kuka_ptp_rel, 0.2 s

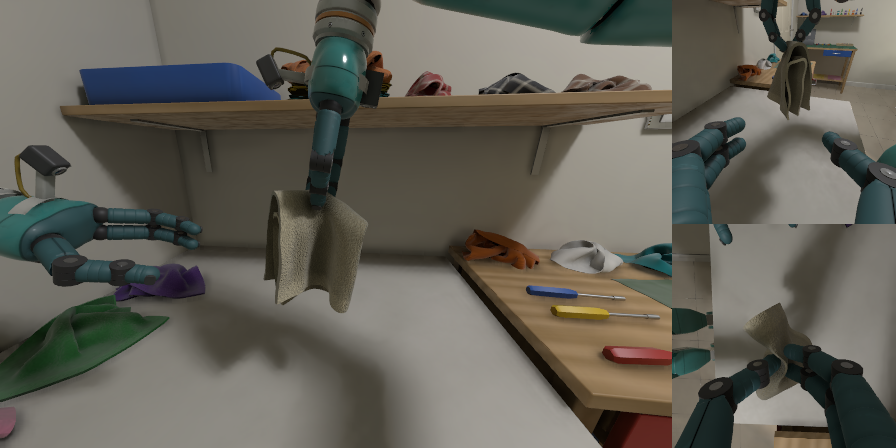R joints 90 27 -52 83 86 -100 71, 466 38 1041, -1 17 -98, 100 3 0, 2, tips 0 -12 145, 12 8 146, -12 6 147. L joints 29 77 -34 102 150 -48 0, 434 215 977, 21 -92 -32, -98 -20 -5, 79, tips 0 49 145, 12 -48 147, -12 -48 147. Torso joints 484. Base. Head 3 17. Camera 201 5 1086, 95 5 -30, 5 -100 0

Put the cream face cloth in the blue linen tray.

R: PTP_REL {A1 -0.32, A2 1.18, A3 0.89, A4 1.56, A5 0.20, A6 -0.25, A7 6.11}
R: GRIP(0.0)
L: PTP_REL {A1 -1.01, A2 -1.54, A3 2.08, A4 -0.28, A5 -0.98, A6 -0.91, A7 1.56}
L: GRIP(80.0)
